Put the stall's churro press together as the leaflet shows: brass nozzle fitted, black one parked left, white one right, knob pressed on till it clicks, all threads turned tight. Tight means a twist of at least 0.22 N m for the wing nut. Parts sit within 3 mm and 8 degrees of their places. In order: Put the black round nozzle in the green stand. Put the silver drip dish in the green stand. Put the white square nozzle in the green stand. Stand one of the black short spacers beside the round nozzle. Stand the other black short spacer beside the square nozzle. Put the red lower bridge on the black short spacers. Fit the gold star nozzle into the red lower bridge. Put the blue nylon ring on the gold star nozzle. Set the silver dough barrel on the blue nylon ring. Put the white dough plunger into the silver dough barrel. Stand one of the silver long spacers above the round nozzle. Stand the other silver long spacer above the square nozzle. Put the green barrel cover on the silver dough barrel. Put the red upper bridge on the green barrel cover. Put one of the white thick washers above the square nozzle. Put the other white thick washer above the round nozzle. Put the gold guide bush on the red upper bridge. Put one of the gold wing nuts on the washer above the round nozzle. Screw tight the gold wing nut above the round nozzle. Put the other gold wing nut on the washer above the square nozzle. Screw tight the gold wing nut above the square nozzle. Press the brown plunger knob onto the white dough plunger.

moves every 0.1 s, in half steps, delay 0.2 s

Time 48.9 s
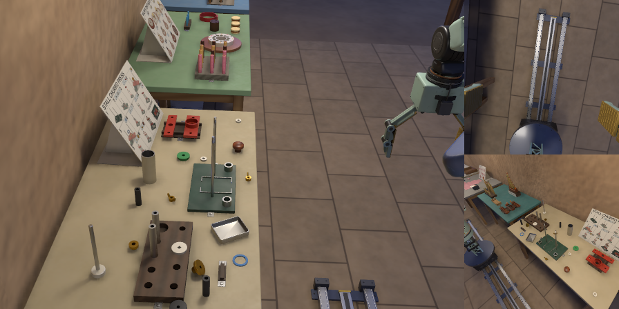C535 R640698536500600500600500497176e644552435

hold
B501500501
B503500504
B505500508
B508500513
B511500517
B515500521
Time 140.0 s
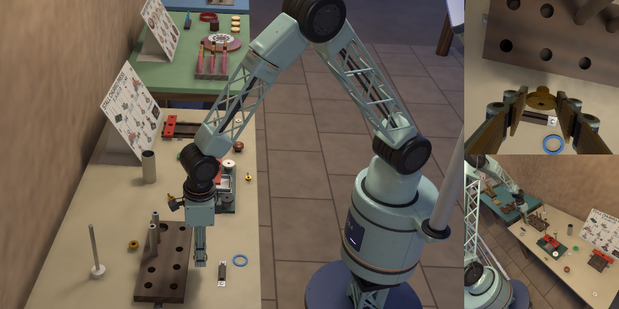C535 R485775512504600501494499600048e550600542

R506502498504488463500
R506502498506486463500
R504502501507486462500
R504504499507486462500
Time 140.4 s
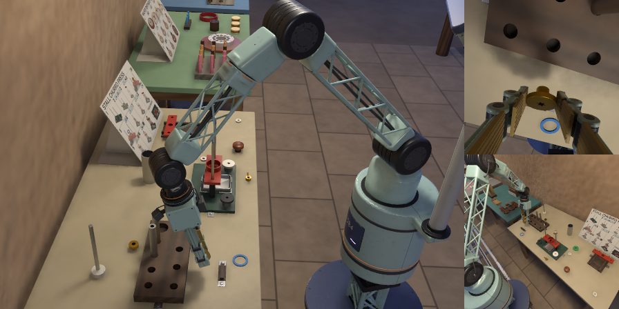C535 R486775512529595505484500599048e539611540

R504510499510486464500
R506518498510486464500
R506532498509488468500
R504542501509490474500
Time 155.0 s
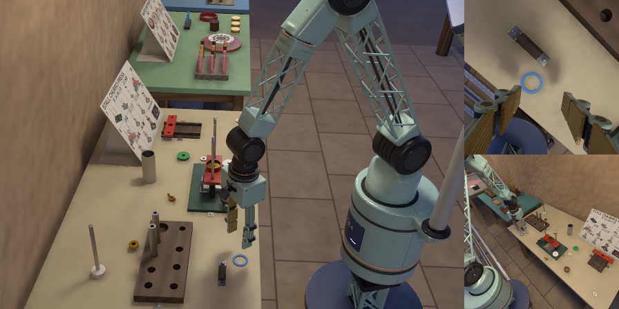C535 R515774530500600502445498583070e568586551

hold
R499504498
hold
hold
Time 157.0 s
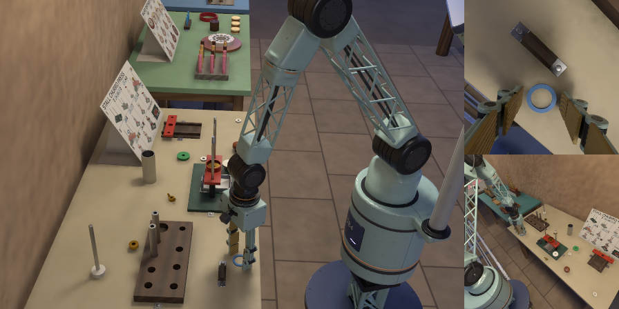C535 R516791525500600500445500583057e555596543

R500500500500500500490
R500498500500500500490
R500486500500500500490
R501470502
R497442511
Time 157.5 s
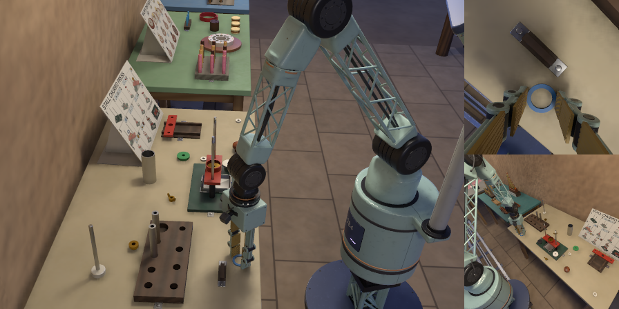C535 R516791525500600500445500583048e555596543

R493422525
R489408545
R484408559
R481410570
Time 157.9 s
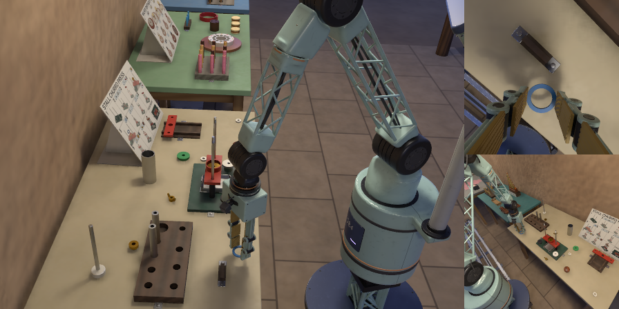C535 R516780528499600500445500583048e563589549

R479414575
R477416578
R478416580
R478414580
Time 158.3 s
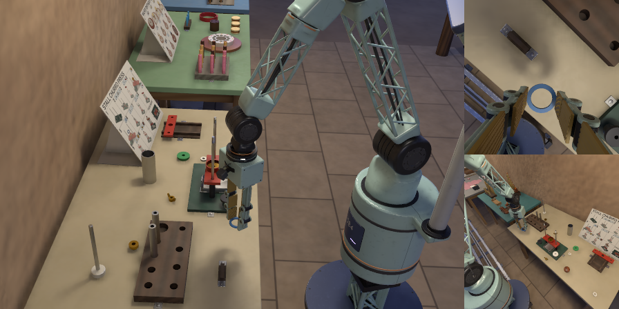C535 R512761541499600498445501583048e576579563

R479416577
R479416577
R477416578
R477416578
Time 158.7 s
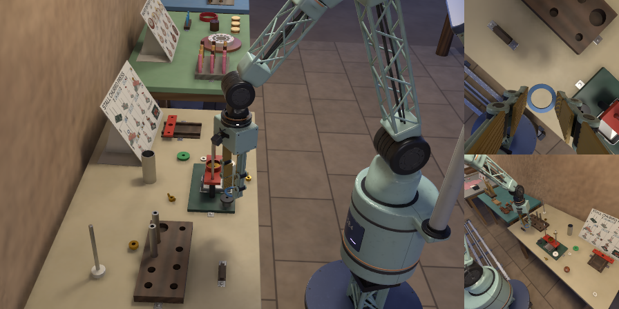C535 R507741559499600498445501583048e591571577

R478418580
R477422584
R476428587
R472444596
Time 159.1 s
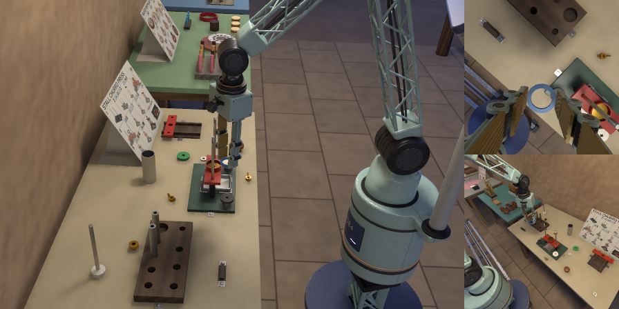C535 R503725574499600498445501583048e598569582

R470458603
R470478607
R472494607
R474508593
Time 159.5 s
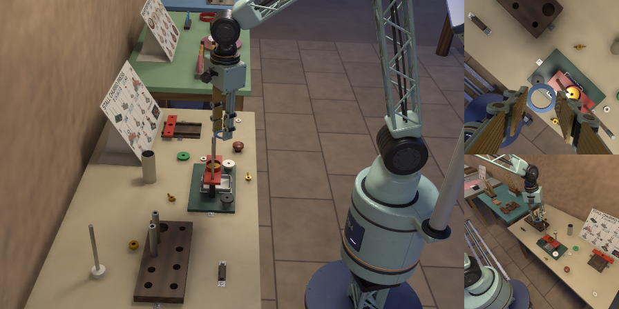C535 R498713593500600498445501583048e600568589

R479516575
R486530550
R490548530
R494576516
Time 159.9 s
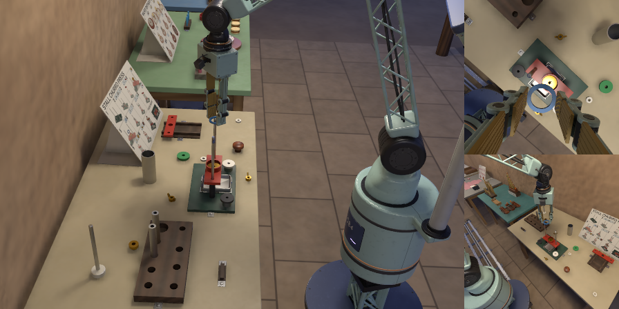C535 R493713612500600498445502583048e594570596

R498596507
R499608502
R500604500
R500588500
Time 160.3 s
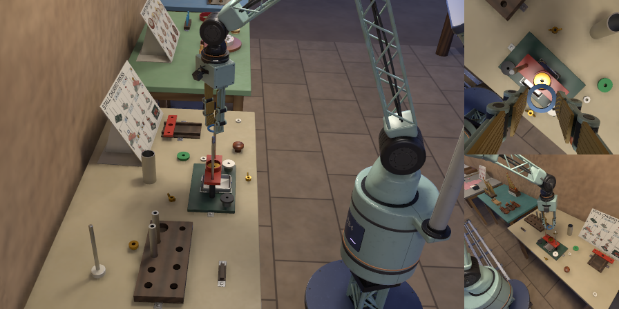C535 R492727617501600499445501583048e585574598

R500570500
R500546500
R500528500
R502512499
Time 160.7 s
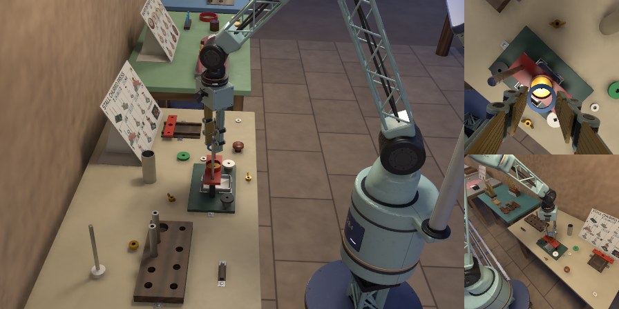C535 R492746617501600500445500583048e574579600

hold
hold
hold
R499512498
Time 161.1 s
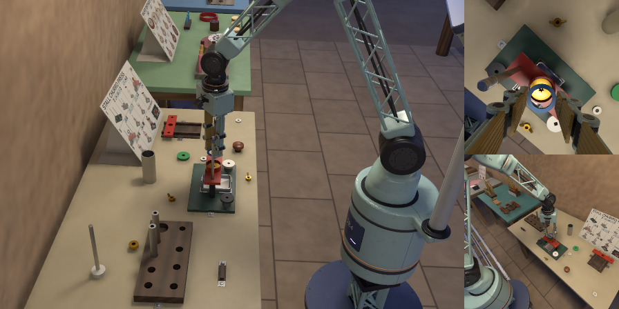C535 R492750617500600500445500583048e572580601

R500524500
R498540501
R500546500
R500542500
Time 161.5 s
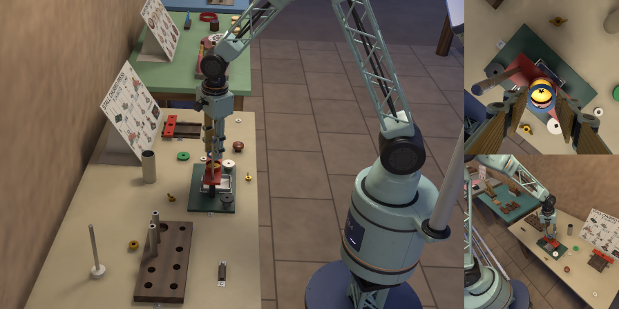C535 R492753617500600500445500583048e571581601

R502530499
R500518500
R500514500500500500510
hold
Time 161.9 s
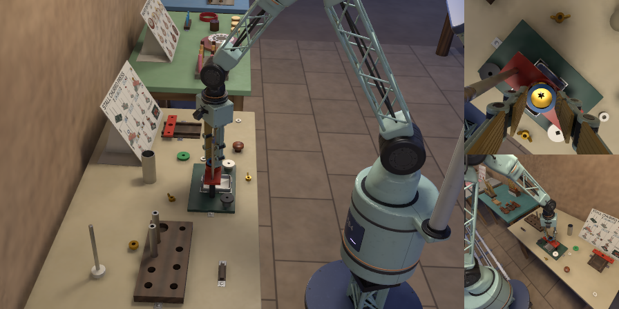C535 R492761617500600500445500583048e565584602

hold
hold
hold
hold
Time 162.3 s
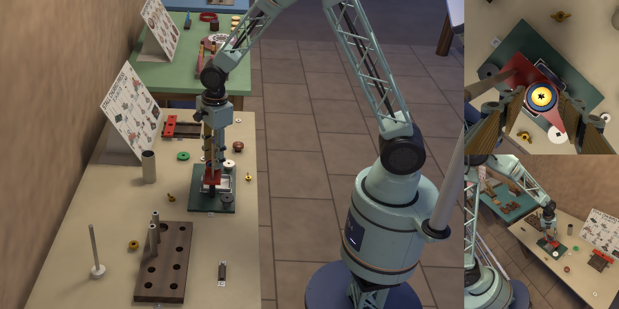C535 R492762617500600500445500583058e564585603

R500488500
R500472500
R500444500
R500424500
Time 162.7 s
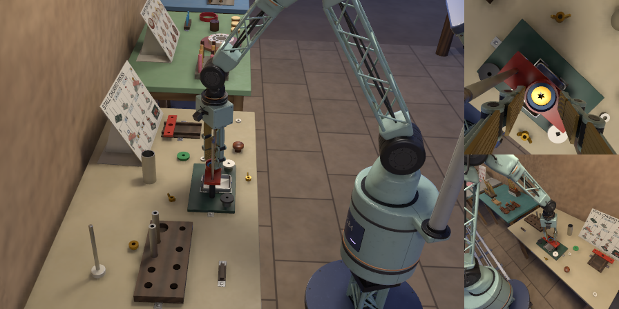C535 R492761617500600500445500583058e564585602

R500406500
R500396500
R500390500
R500390500
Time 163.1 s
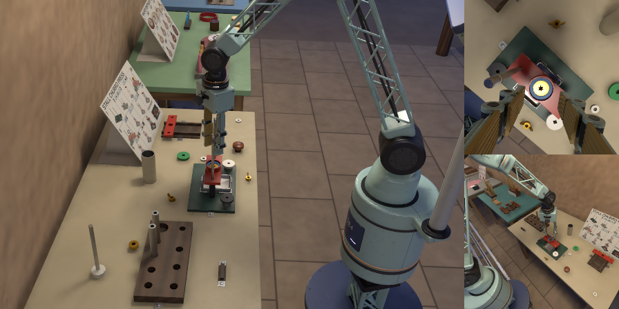C535 R492744617499600500445499583058e574579600

R498400501
R498414501499500498517
R488436502
R480456502
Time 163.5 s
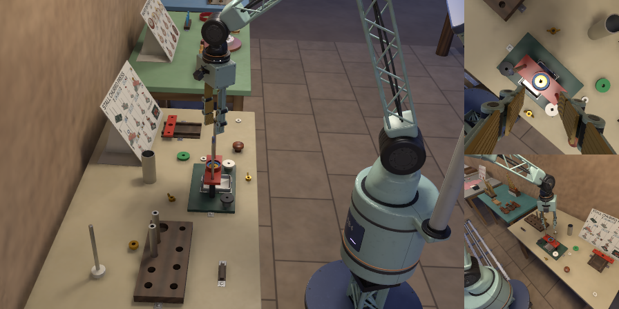C535 R492722617499600500445499583058e588573598

R464486505
R452512508
R431538512
R417552515
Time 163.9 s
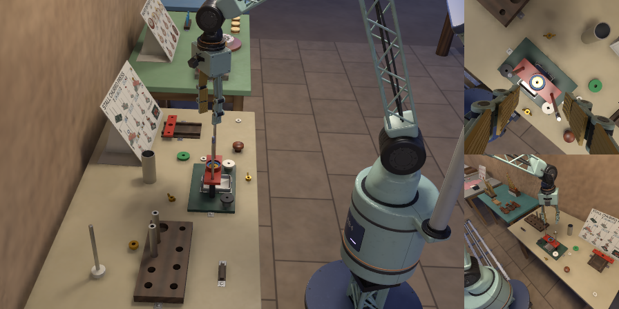C535 R487714618499600500445500583075e590572597

R410558514
R408560515
R407560516
R407562516
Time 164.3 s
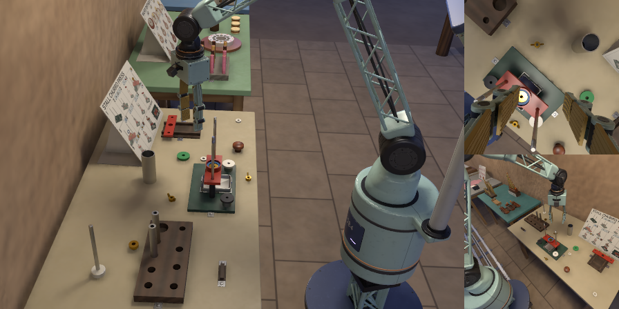C535 R470725620501600500445501583075e572580601

R408562515
R408562515
R412560514
R421554513
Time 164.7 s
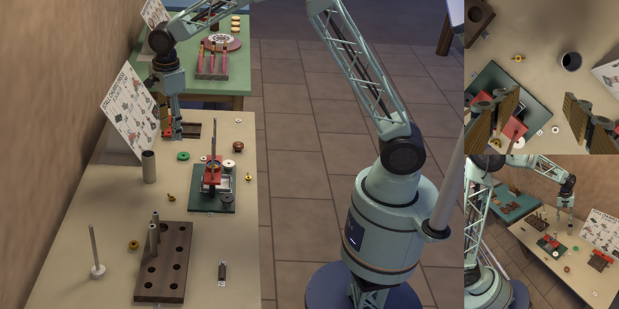C535 R450737624502600499445502583075e552593604

R433544512
R447536510
R464524507
R478516504
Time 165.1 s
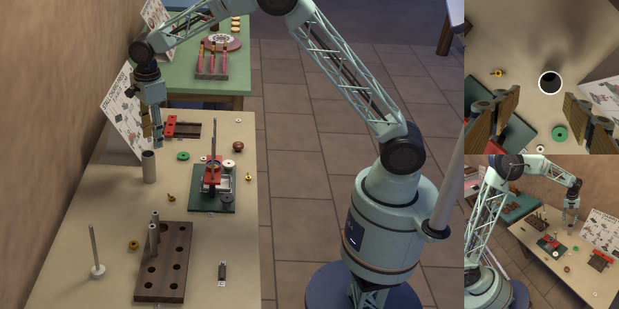C535 R435747626502600499445502583075e537606607

hold
hold
R500498500
hold
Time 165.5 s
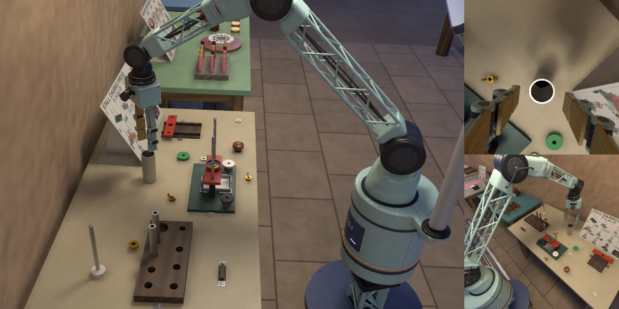C535 R431750627501600500445501583075e533610608

R498502501
R500512500
R500528500
R500548500
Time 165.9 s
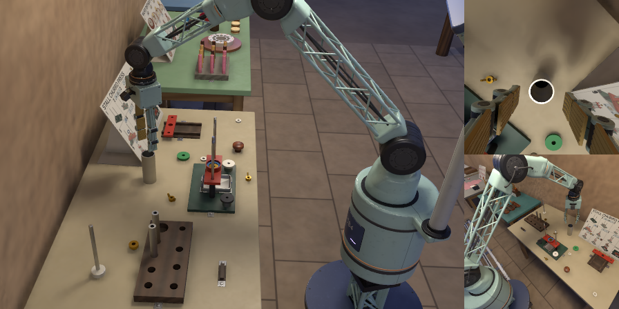C535 R431750627500600500445500583075e533609608

R500560500
R500560500
R500546500
R500530500
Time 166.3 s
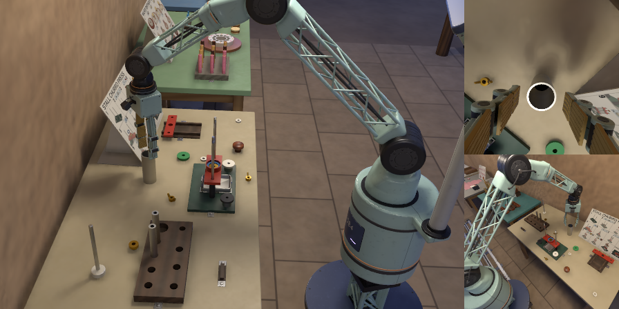C535 R431761627500600500445500583075e530613608

R500522500
R500512500
hold
hold
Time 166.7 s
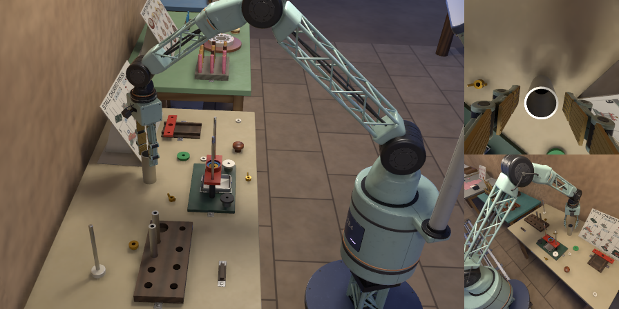C535 R431767627500600500445500583075e527616609

hold
R500500500500500500460
R500500500500500500460
R500500500500500500460
R500500500500500500460
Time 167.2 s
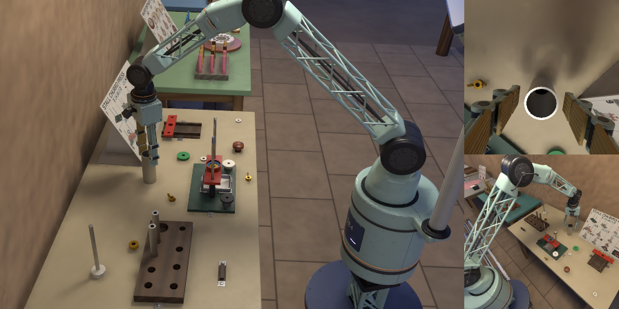C535 R431767627500600500445500583075e527616609

R500500500500500500460
R500500500500500500490
R500498500500500500490
R500488500500500500490
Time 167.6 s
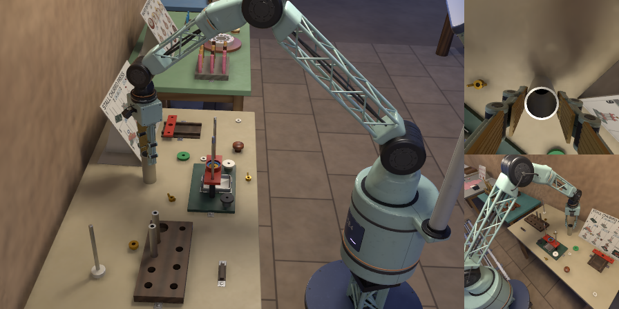C535 R431767627500600500445500583050e527616609

R504474499
R518448497
R534426494
R556416492
R576420488
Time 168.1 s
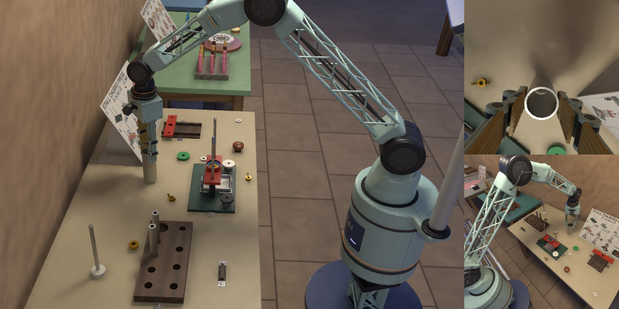C535 R432763626500600500445500583050e530613608

R586430487
R590432486
R592436485
R592436485
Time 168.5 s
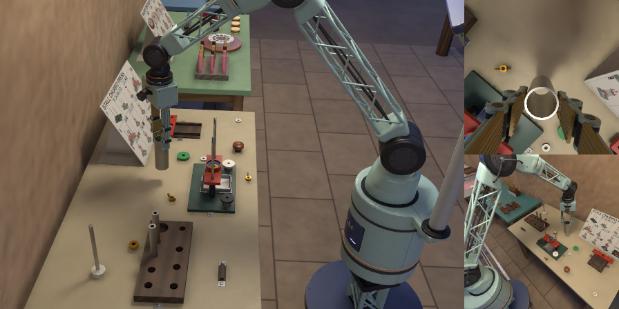C535 R446747624498600500445498583050e546598605

R592436485
R592436485
R588440486
R582446488
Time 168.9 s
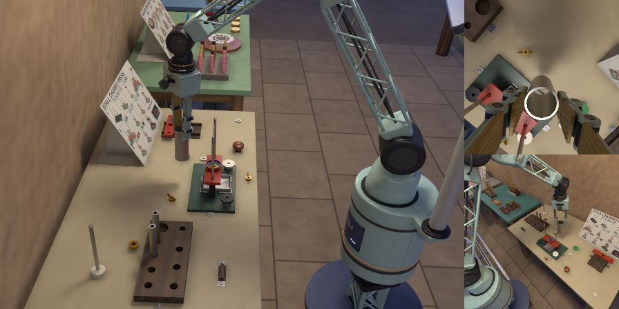C535 R465734621498600500445498583050e565584602

R570458489
R557474489
R547496490
R539512492
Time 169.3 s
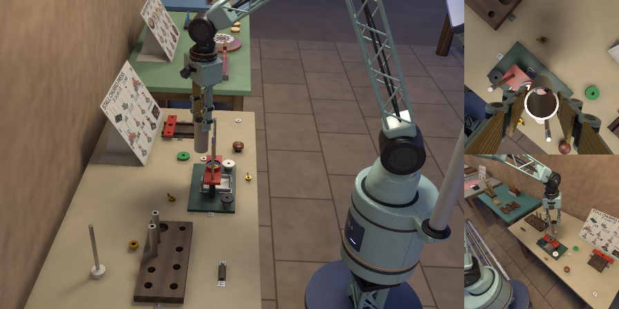C535 R483723619498600500445499583050e582575599

R528518496
R518514499
hold
hold
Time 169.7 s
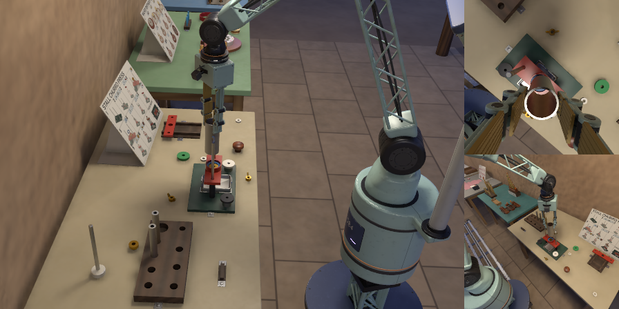C535 R491725617499600500445499583050e587573598

hold
R499498498
hold
R499498498
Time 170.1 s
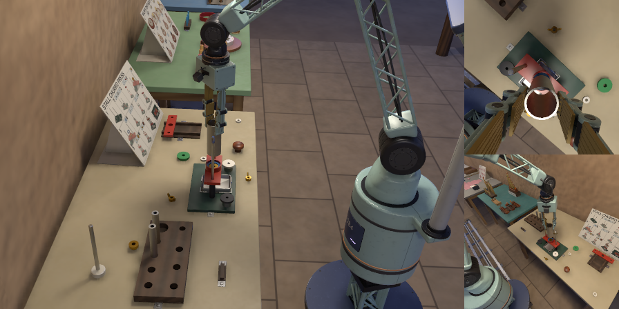C535 R492726617500600500445500583050e587573598

hold
hold
R500508500
R500518500
R500534500
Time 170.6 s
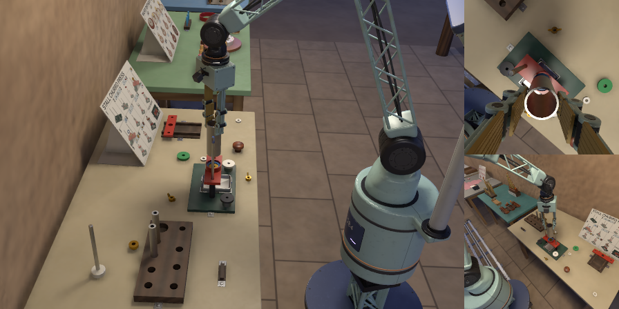C535 R492726617500600500445500583050e587573598

R502542499
R500542500
R500530500
R500518500
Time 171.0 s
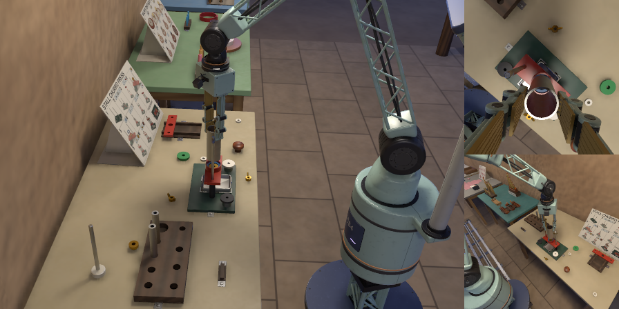C535 R492733617500600500445500583050e583575599

R500514500
R502510499
R502508499
hold
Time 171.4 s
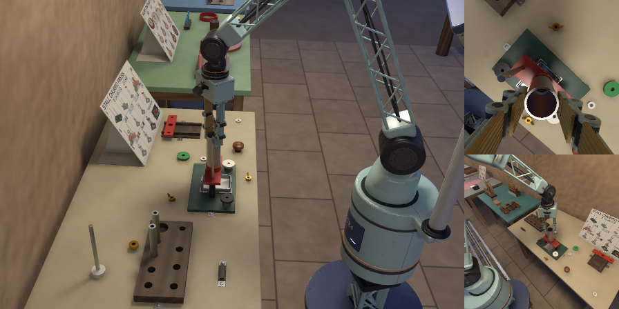C535 R492738617500600500445500583050e580576599

hold
R500504500
R500502500
R498502501
R498502499
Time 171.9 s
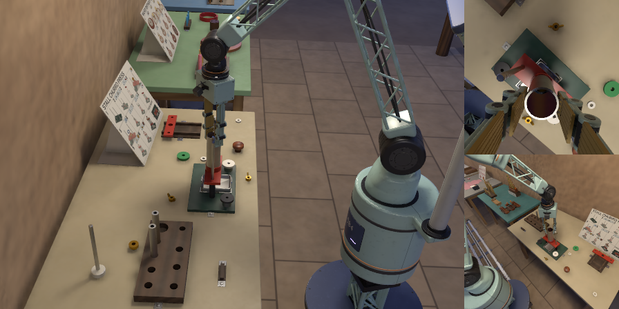C535 R492738617500600500445500583050e579576599

hold
R499502496
R501502496
R503502495
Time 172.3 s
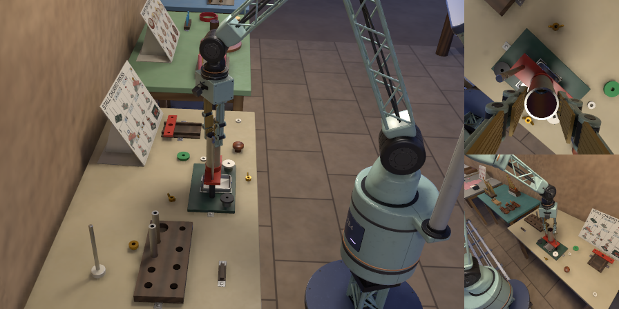C535 R492738617500600500445500583050e579577599

R503502497
R504502501
hold
R503502503
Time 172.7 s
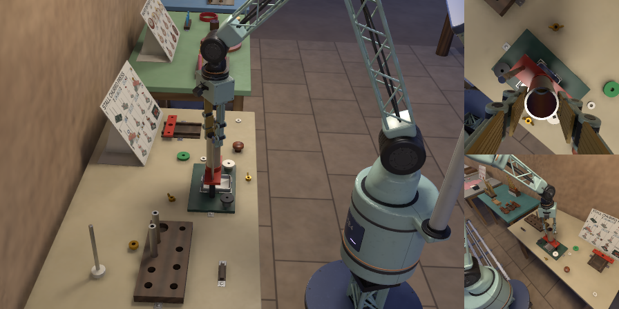C535 R492738616500600500445499583050e580576599

R499502502
hold
hold
R499502498
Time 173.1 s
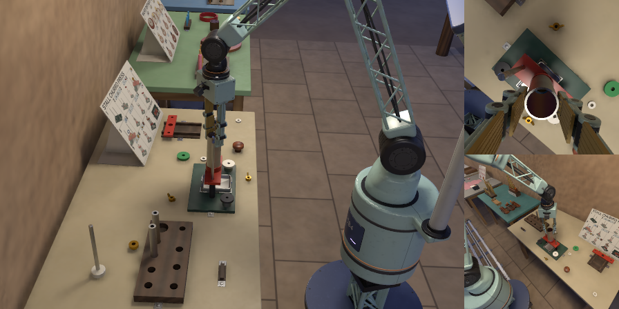C535 R492738617500600500445500583050e580576599

R499504498
R499508498
hold
hold
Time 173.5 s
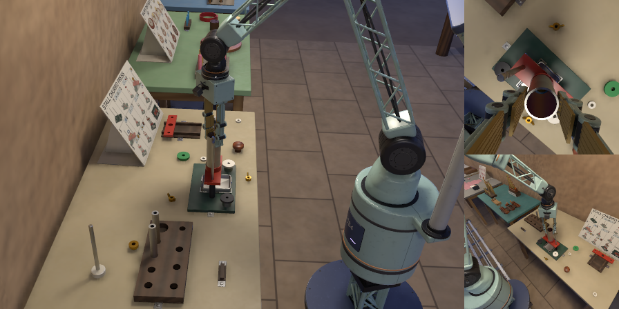C535 R492738617500600500445500583050e579576599

R501504502
R499502502
hold
R496502499
R495502497
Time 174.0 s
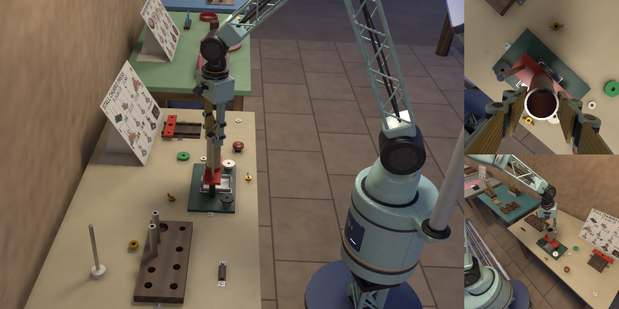C535 R492738617500600499445501583050e579576600

R496502495
R500502494
R503502495
R506502498
